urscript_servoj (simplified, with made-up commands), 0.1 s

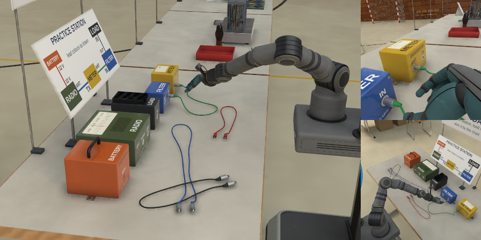R joints 132 -57 117 106 -6 1 130, 616 -107 85, 75 3 -65, 5 -100 0, 17, tips 12 19 104, 13 60 105, 5 37 62. Torso joints 438. Base. Camera 300 1842 821, 16 -90 -41, -98 -18 1
servoj([2.2956, -0.9964, 2.0412, 1.8450, -0.1023, 0.0229, 2.2618])
rq_move(201)
set_thumb([0.012, 0.019, 0.104])
set_index([0.013, 0.060, 0.105])
set_middle([0.005, 0.037, 0.062])
set_torso([0.438])
set_base([0.000, 0.000, 0.0000])

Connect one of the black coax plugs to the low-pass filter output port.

rq_move(200)
set_thumb([0.012, 0.018, 0.104])
set_base([0.000, 0.056, 0.0006])
